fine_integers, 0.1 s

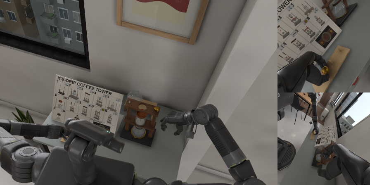R 335 -262 1122, 0 0 -100, 32 95 0, 38, tips 15 20 124, 24 74 126, 6 74 126, -10 40 66, -21 39 59. L 370 245 767, 0 0 -100, -90 44 0, 25, tips 15 -26 125, 24 -66 126, 6 -67 125, -10 -40 66, -21 -39 59. Base. Camera -253 -151 2037, 64 6 -76, 20 -98 9
33533,-26175,112231,5147,30980,-44,3808,1493,2043,12421,2382,7351,12578,648,7351,12569,-992,4005,6578,-2085,3945,5922,37042,24546,76652,-16574,26627,36,2510,1527,-2650,12456,2351,-6595,12569,601,-6724,12540,-989,-3976,6624,-2146,-3948,5924,0,0,0

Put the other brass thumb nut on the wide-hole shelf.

35987,-22210,112360,2136,31317,20,3808,1523,2029,12491,2378,7347,12580,646,7369,12574,-924,4011,6591,-2051,3943,5908,37039,24528,76596,-16569,26627,33,1674,1527,-2850,12454,2353,-5997,12572,601,-6227,12538,-992,-3968,6624,-2121,-3947,5859,6,16,1
